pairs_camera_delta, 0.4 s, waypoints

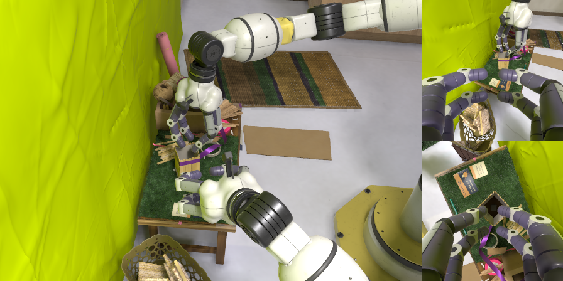R -63 1 1576, -14 84 52, -90 -32 28, 23, tips 29 -24 234, 29 25 235, -29 23 234, -29 -22 234. L -19 113 1232, -37 -13 92, 92 -16 35, 22, tips 29 24 211, 29 -24 210, -29 -24 210, -29 24 210. Camera 1244, 3 -72 -70

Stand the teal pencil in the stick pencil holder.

R: position x=+37 y=-75 z=-5 rotation rx=-1.6 ry=+4.7 rz=+5.8 grip=-1 thumb thumb_x=+0 thumb_y=+1 thumb_z=+0 index index_x=+0 index_y=+0 index_z=-1 middle middle_x=+0 middle_y=+1 middle_z=+0 ring ring_x=+0 ring_y=-1 ring_z=+0 | L: position x=+28 y=-18 z=+99 rotation rx=-14.0 ry=+6.2 rz=+0.9 thumb thumb_x=+0 thumb_y=+1 thumb_z=+0 index index_x=+0 index_y=+0 index_z=+0 middle middle_x=+0 middle_y=+0 middle_z=+0 ring ring_x=+0 ring_y=+0 ring_z=+0
